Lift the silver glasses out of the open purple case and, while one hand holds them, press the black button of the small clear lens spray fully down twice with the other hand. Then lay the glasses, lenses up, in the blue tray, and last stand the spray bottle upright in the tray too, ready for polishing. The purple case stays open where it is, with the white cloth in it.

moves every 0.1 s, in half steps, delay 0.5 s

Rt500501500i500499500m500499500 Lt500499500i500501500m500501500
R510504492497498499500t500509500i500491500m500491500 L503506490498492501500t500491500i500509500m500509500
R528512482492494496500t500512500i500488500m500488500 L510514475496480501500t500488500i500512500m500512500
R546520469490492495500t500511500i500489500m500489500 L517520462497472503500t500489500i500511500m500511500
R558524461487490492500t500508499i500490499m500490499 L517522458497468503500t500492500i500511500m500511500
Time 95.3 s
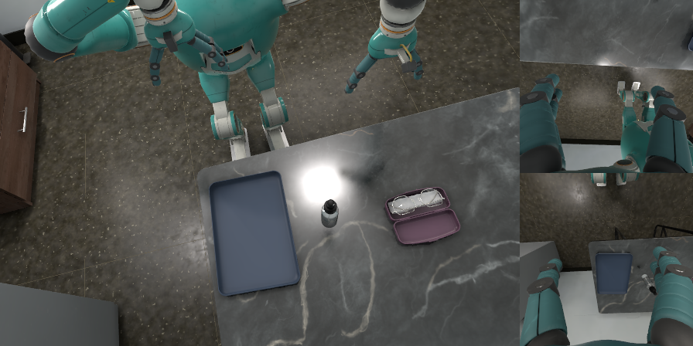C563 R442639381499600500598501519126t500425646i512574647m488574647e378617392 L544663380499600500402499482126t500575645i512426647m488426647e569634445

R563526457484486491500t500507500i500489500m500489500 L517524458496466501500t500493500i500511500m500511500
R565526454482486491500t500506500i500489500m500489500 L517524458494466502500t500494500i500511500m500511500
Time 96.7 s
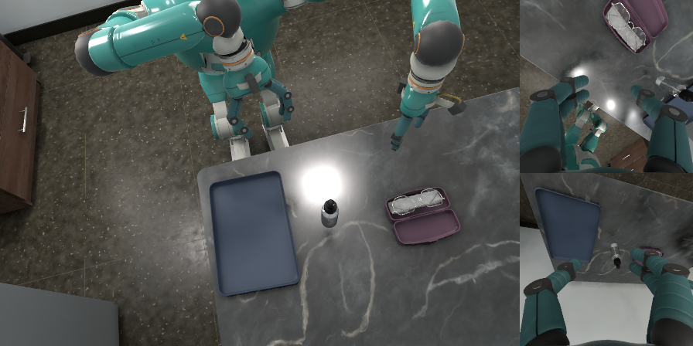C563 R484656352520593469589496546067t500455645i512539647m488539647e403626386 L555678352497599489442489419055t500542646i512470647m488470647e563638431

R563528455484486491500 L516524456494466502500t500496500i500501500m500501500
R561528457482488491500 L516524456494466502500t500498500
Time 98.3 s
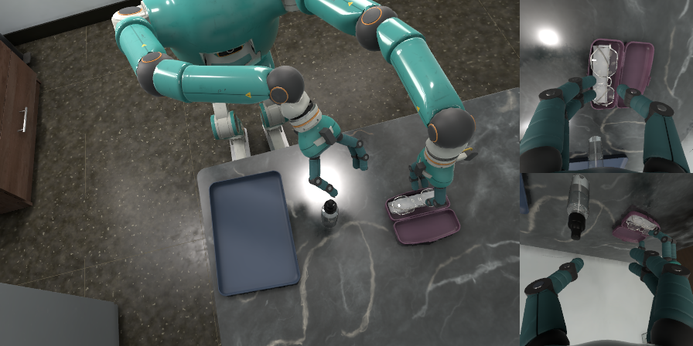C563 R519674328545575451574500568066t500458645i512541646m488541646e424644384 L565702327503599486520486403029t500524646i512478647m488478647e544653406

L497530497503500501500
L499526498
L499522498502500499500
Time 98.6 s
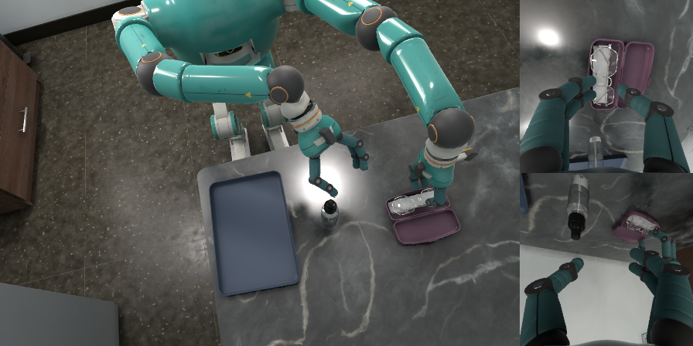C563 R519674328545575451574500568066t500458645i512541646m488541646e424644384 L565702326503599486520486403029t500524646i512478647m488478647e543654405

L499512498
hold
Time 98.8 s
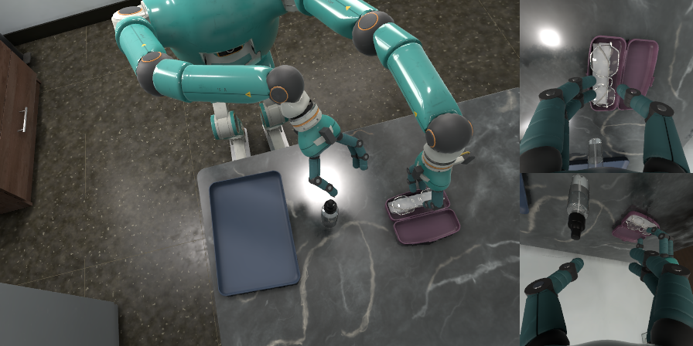C563 R519674328545575451574500568066t500458645i512541646m488541646e424644384 L564707326503599488520488403029t500524646i512478647m488478647e542657404

hold
Lt500495500i500505500m500505500
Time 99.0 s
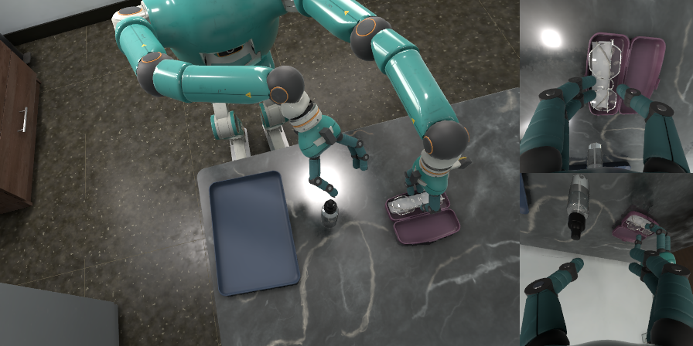C563 R519674328545575451574500568066t500458645i512541646m488541646e424644384 L564710326502599489520489403029t500524646i512478647m488478647e541659403

Lt500494500i500506500m500506500
Lt500499500
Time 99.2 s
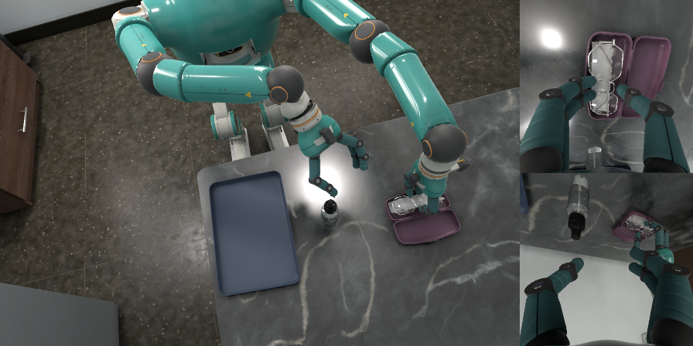C563 R519674328545575451574500568066t500458645i512541646m488541646e424644384 L563712325502599490520490403029t500524646i512478647m488478647e540660402

Lt500497499i500502499m500502499
Lt500493497i500504498m500504498
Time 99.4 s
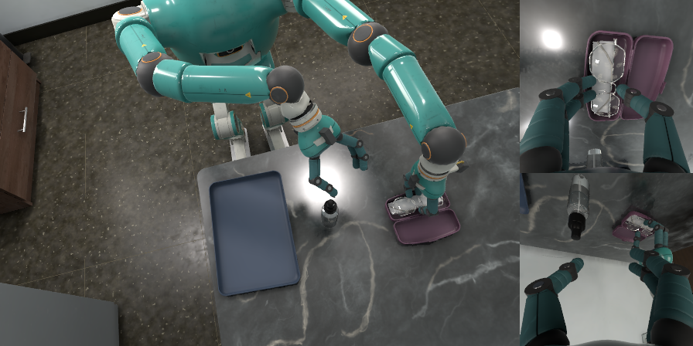C563 R519674328545575451574500568066t500458645i512541646m488541646e424644384 L564712325502599490520490403029t500524646i512478647m488478647e540660402

Lt500489496i500505498m500505498
Li500506498m500506498
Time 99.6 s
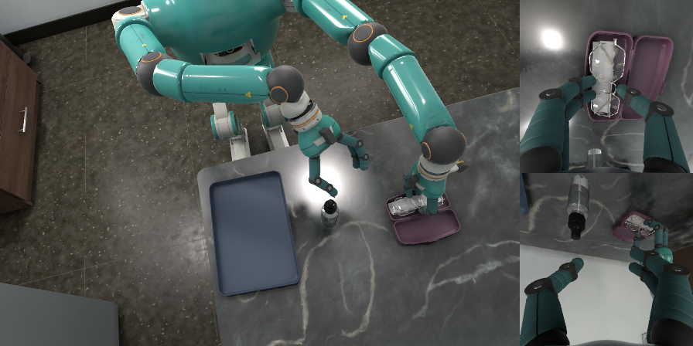C563 R519674328545575451574500568066t500458645i512541646m488541646e424644384 L564712325502599490520490403026t500522646i512479647m488479647e540660402

Li500506498m500506498
Lt500493498
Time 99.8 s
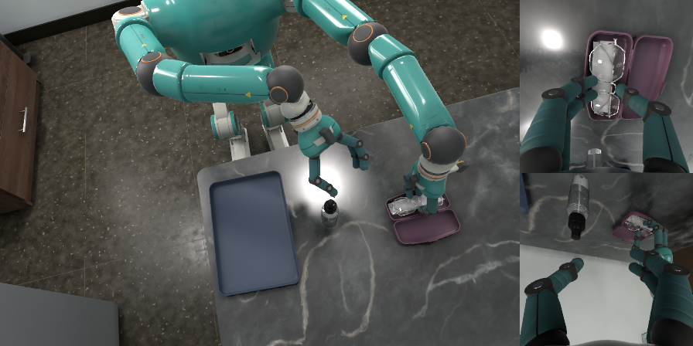C563 R519674328545575451574500568066t500458645i512541646m488541646e424644384 L564712325502599490520490403025t500523646i512480647m488480647e540660402

hold
hold
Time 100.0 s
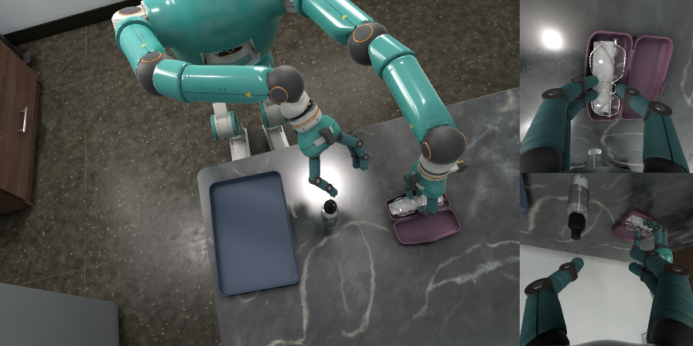C563 R519674328545575451574500568066t500458645i512541646m488541646e424644384 L564712325502599490520490403023t500521645i512481647m488481647e540660402

L502500499
L502494499
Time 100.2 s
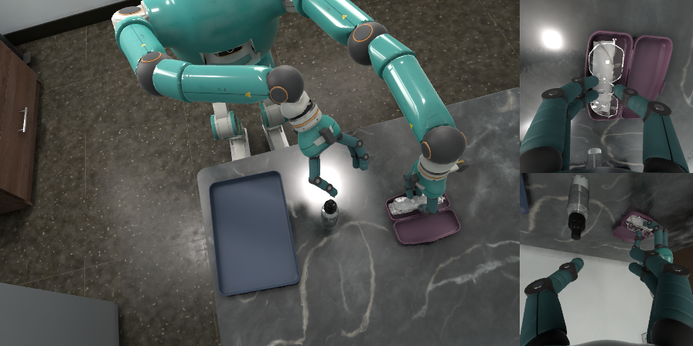C563 R519674328545574451574500568066t500458645i512541646m488541646e424644384 L564711325502599490520490403020t500518644i512481647m488481646e540660402

L499490498
L499488498
L500492500
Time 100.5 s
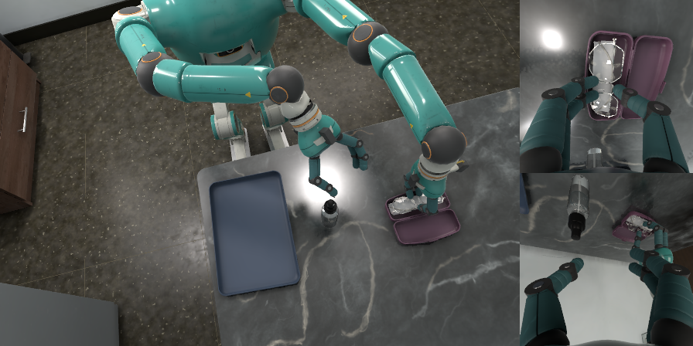C563 R519674328545575451574500568066t500458645i512541646m488541646e424644384 L564711325502599490520490403020t500518645i512481646m488482646e540660402

L500496500498500501500
hold
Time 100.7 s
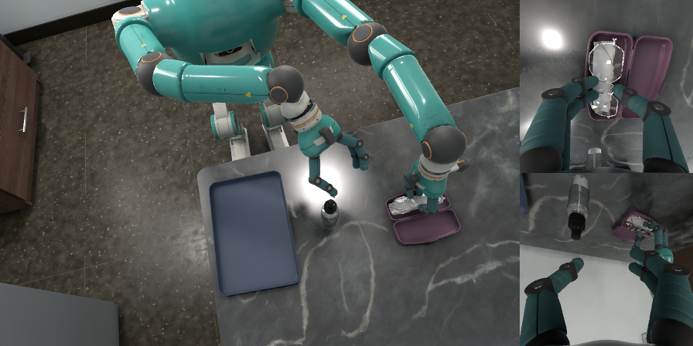C563 R519674328545575451574500568066t500458645i512541646m488541646e424644384 L564711325502599490521490403020t500518645i512481646m488482646e540660402

hold
L498482501
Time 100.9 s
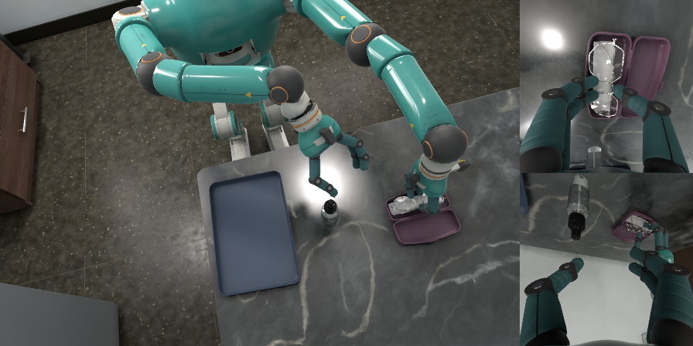C563 R519674328545575451574500568066t500458645i512541646m488541646e424644384 L564710325502599490520490403020t500518645i512481646m488482646e538660401

L499464504497500499500
L495452510499500498500
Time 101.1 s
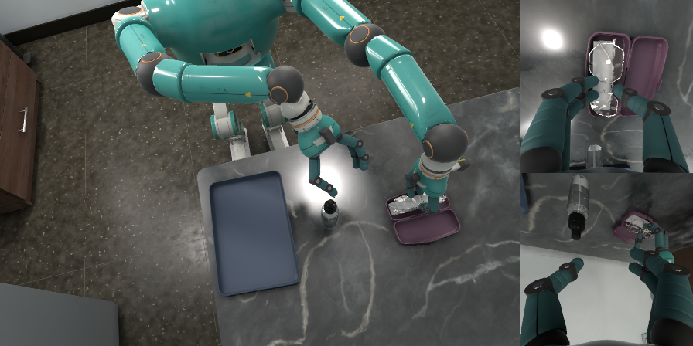C563 R519674328545575451574500568066t500458645i512541646m488541646e424644384 L564709325502599490520489403020t500518645i512481646m488482646e539659402

L490454520504500501500
L478458533511500502500
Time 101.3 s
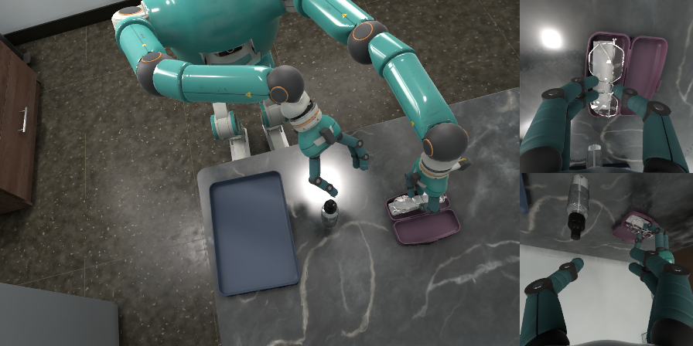C563 R519674328545575451574500568066t500458645i512541646m488541646e424644384 L564709325502599489520489403020t500518645i512481646m488482646e540659402

L473464545514500504500
L477472542514500504500
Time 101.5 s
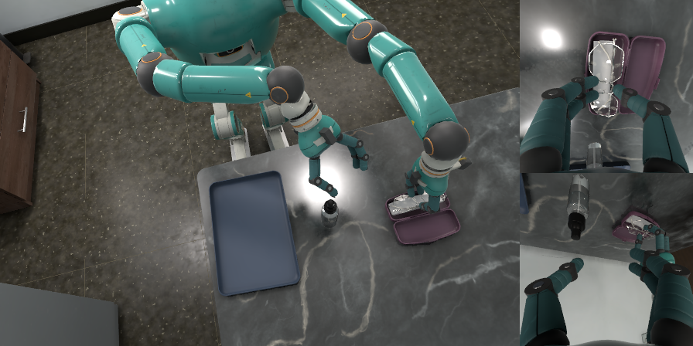C563 R519674328545575451574500568066t500458645i512541646m488541646e424644384 L563706325502599488520488403020t500518645i512481646m488482646e541656403

L483480529511500502500
L490490514
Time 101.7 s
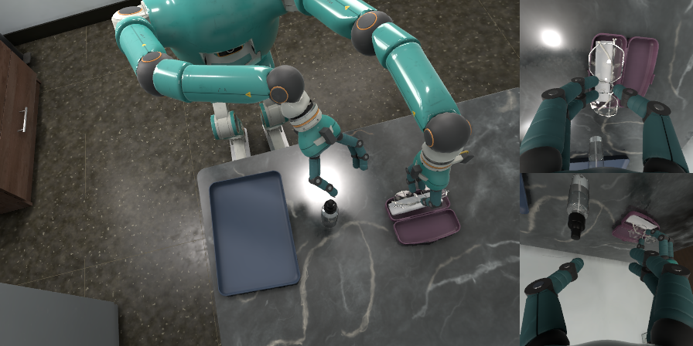C563 R519674328545574451574500568066t500458645i512541646m488541646e424644384 L562701327502599490520490403020t500518645i512481646m488482646e542653405

L498498505
hold
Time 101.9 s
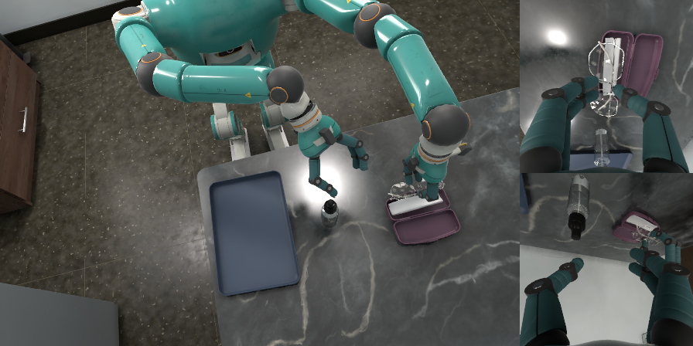C563 R519674328545575451574500568066t500458645i512541646m488541646e424644384 L559697332501600495520495402020t500518645i512481646m488482646e545649408

hold
R496520501
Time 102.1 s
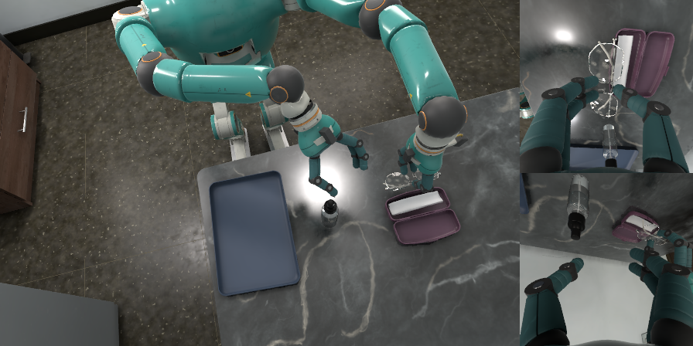C563 R519674328545575451574500568066t500458645i512541646m488541646e424644384 L557694336501600499520499402020t500518645i512481646m488482646e546647409

R492538503499498498500
R492540501
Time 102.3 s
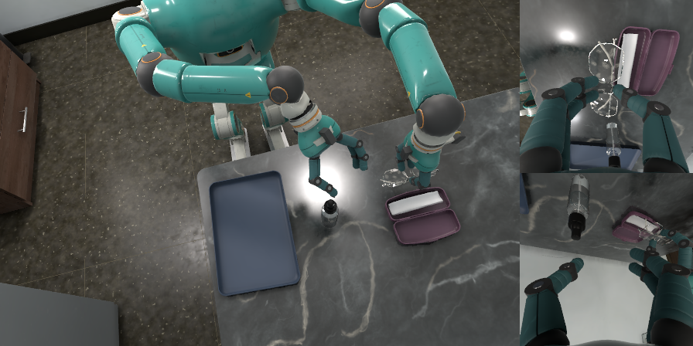C563 R519674328545575451574500568066t500458645i512541646m488541646e424644384 L557694336501600500520500402020t500518645i512481646m488482646e546647410

R494530500
R498526501e494504496
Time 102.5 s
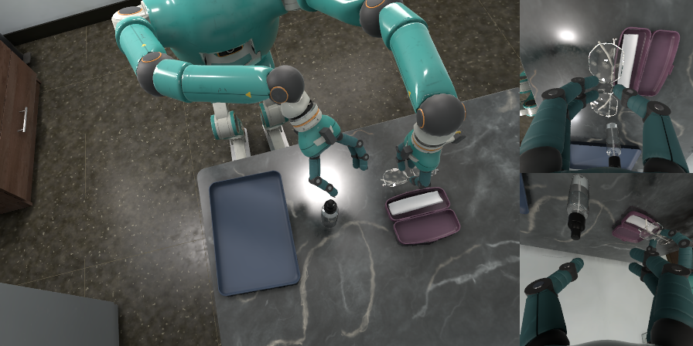C563 R519674328545575451574500568066t500458645i512541646m488541646e424644384 L557694336501600500520500402020t500518645i512481646m488482646e546647410

R501526502
R500524500
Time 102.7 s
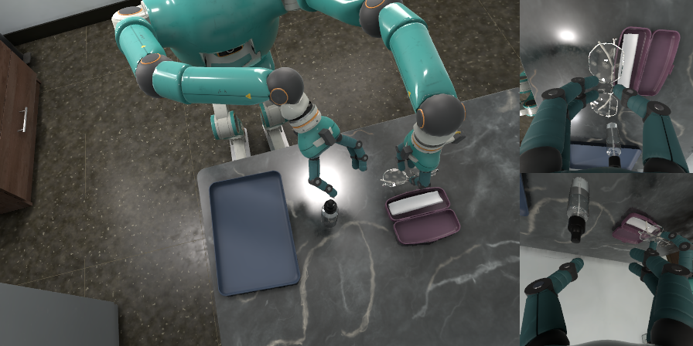C563 R518678329546574451573500568066t500458645i512541646m488541646e422646382 L557694336500600500520500402020t500518645i512481646m488482646e546647410

R500528500
R500526500
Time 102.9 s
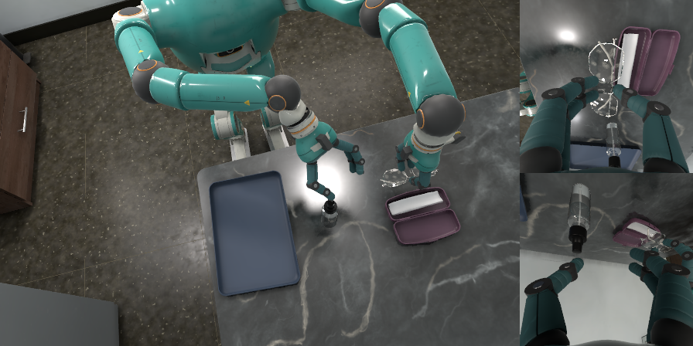C563 R517681328546574451573500568066t500458645i512541646m488541646e420647381 L557694336500600500520500402020t500518645i512481646m488482646e546647410

Rt500501501
hold
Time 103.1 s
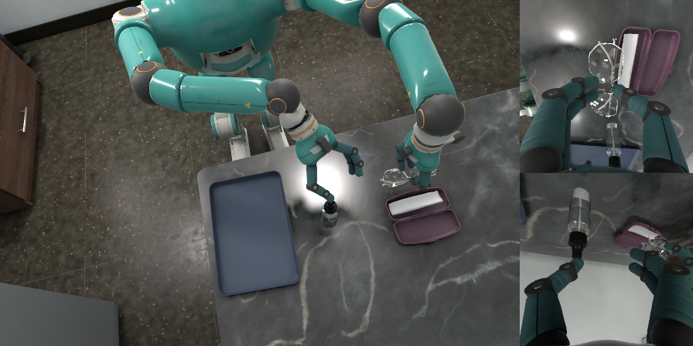C563 R517683329546574450573500568066t500458645i512541646m488541646e420647381 L557694336500600500520500402020t500518645i512481646m488482646e546647410

hold
R501510497
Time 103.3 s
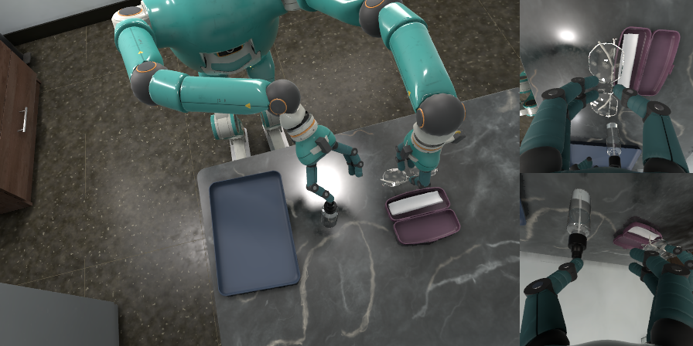C563 R517684329546573450573501568066t500457645i512541646m488541646e419647381 L557694337500600500520500402020t500518645i512481646m488482646e546647410

R501500497t500501501
R501490497
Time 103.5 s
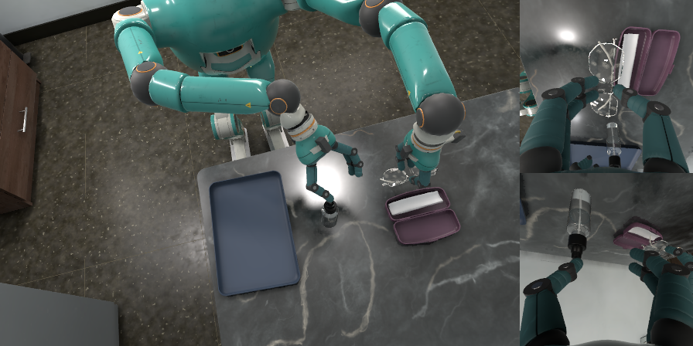C563 R517684329546573449573502568067t500457645i512541646m488541646e419647381 L557694337500600500520500402020t500518645i512481646m488482646e546647410

R500486500
hold
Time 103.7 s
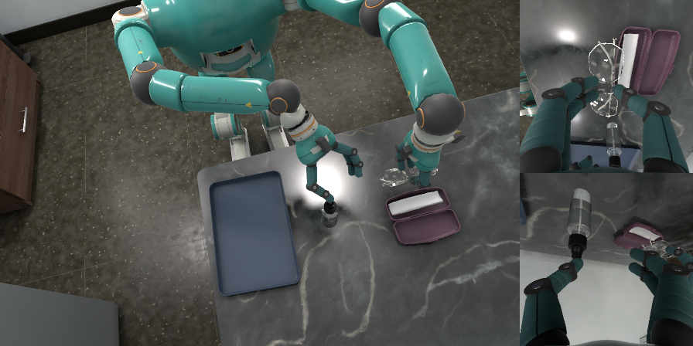C563 R517684329546573449573502568066t500458645i512541646m488541646e419647381 L557694337500600500520500402020t500518645i512481646m488482646e546647410

hold
R500506500t500499499
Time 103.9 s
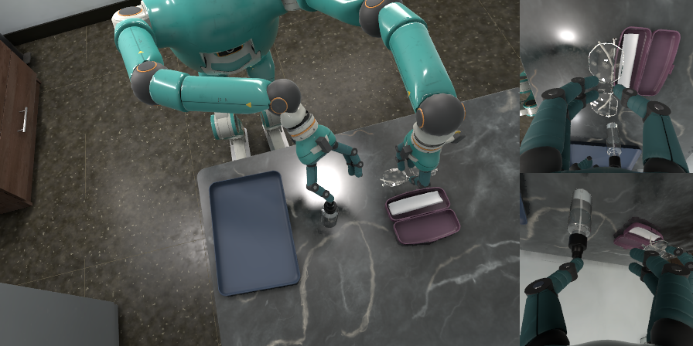C563 R517684328546573450573502568066t500458646i512541646m488541646e420647381 L557694336500600500520500402020t500518645i512481646m488482646e546647410

R500516500
R500522500
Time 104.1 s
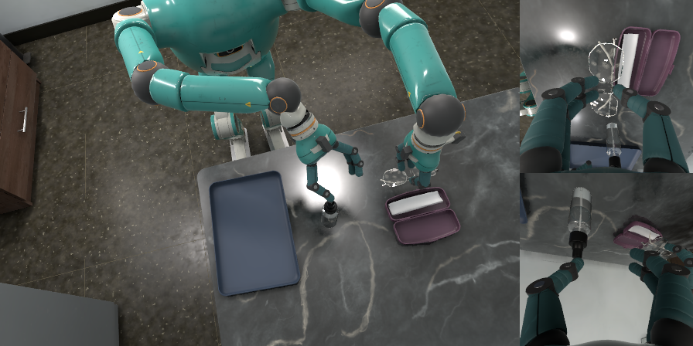C563 R517682328546574450573501568065t500458646i512541646m488541646e420647381 L557694336500600500520500402020t500518645i512481646m488482646e546647410

R500526500
R499526498
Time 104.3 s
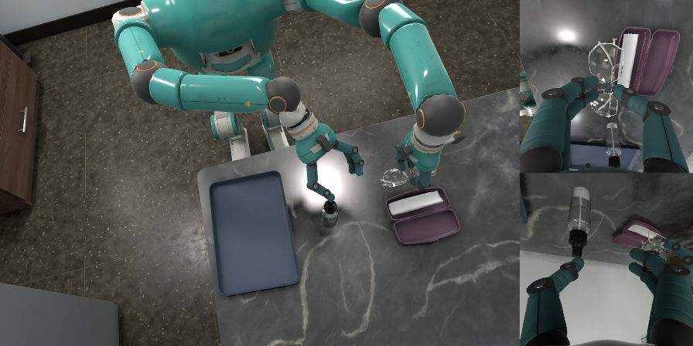C563 R517682329546574451573500568065t500459646i512541646m488541646e420647381 L557694336500600500520500402020t500518645i512481646m488482646e546647410

R499526498t500500501
hold
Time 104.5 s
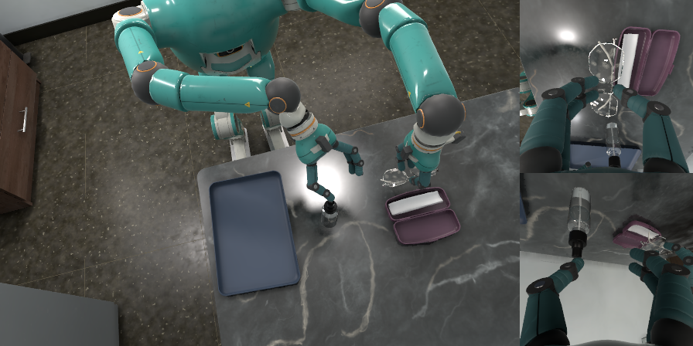C563 R517683329546574451573500568066t500458645i512541646m488541646e420647381 L557694336500600500520500402020t500518645i512481646m488482646e546647410

hold
hold
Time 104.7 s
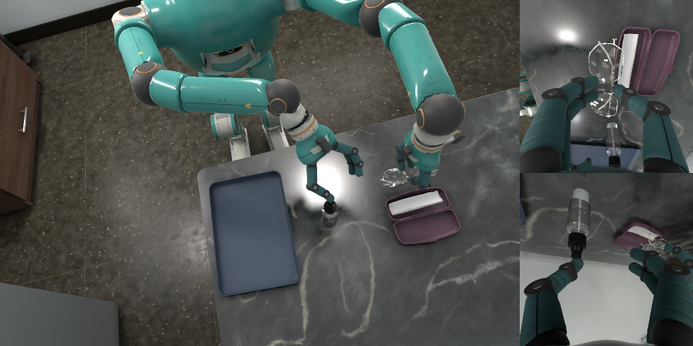C563 R517684329546573450573500568066t500458645i512541646m488541646e420648381 L557694337500600500520500402020t500518645i512481646m488482646e546647410

R499506498
R499490498
